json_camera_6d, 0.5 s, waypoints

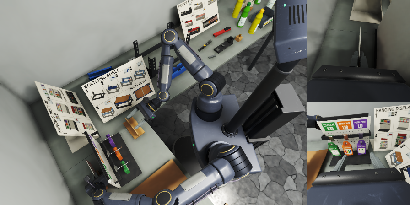R -115 107 1033, -76 64 11, -55 -72 43, 71. L -326 404 1027, -41 -14 90, 79 -54 28, 6. Base. Camera 1149, -3 -50 -87
{"right": {"position": [-0.115, 0.107, 1.033], "rotation": [-0.352, -0.263, -0.898, -0.546, -0.722, 0.425], "gripper": 0.071}, "left": {"position": [-0.326, 0.404, 1.027], "rotation": [-0.446, -0.830, -0.334, 0.795, -0.539, 0.279], "gripper": 0.006}, "base": [0.000, 0.000, 0.000]}

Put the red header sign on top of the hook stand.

{"right": {"position": [-0.116, 0.107, 1.033], "rotation": [-0.352, -0.263, -0.898, -0.546, -0.721, 0.426], "gripper": 0.071}, "left": {"position": [-0.326, 0.396, 1.014], "rotation": [-0.446, -0.830, -0.334, 0.795, -0.539, 0.279], "gripper": 0.000}, "base": [0.000, 0.000, 0.000]}
